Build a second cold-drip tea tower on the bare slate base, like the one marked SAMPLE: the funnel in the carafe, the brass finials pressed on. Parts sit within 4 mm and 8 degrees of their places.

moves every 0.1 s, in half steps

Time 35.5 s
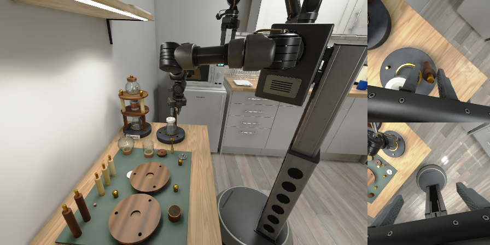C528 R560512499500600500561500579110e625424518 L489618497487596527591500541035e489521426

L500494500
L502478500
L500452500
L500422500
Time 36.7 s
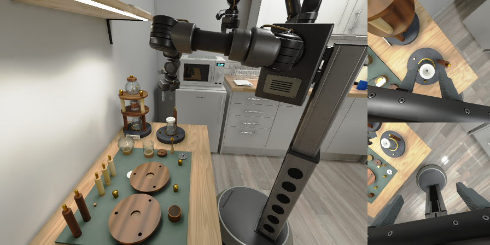C528 R560512499500600500561500579110e625424518 L476587483483595525582500557042e484501410

L427484412498466500500
L427492410498466500500
L426498406500464500500e494496430
L430504405500464500500
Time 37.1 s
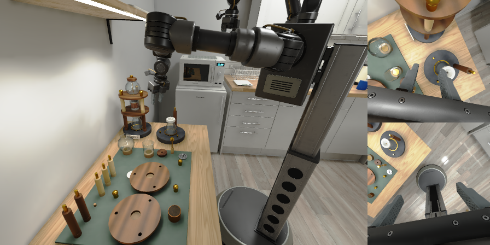C528 R560512499500600500561500579110e625424518 L462586465478596520566500575042e483500396

L430508403500464502500
L434514403500464502500
L434516401500464500500
L436518401500464500500
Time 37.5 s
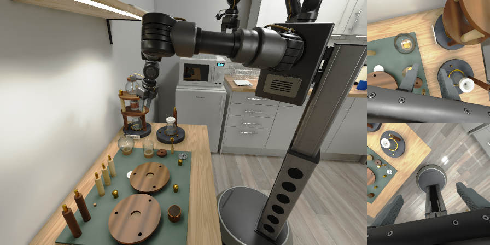C528 R561512499500600500561500579110e625424518 L450589446474596514547500588042e483502383

L438520401498464500500
L444524400498464500500e506512453
L446524398500464500500e508510451
L448526396500464502500
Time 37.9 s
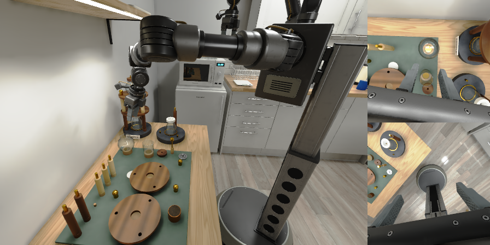C528 R560512499500600500561500579110e625424518 L439593427472596507525500597042e484505373

L450524396500464502500
L454526395500464500500
L455524393500464500500
L461524391500464500500
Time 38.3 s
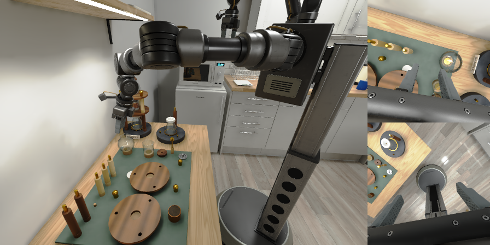C528 R560512499500600500561500579110e625424518 L430598407471596500501500600042e486508364

L463522389498464500500
L467520388500464502500
L471518386500464502500
L475516384500464500500e512508469
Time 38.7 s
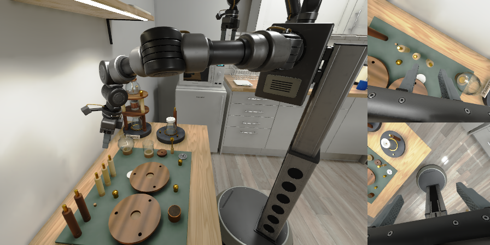C528 R560512499500600500561500579110e625424518 L424602385471595494477500597042e489511357

L477514385500464500500e508504477
L481512383498464500500
L483508385498464500500
L487506389498468500500
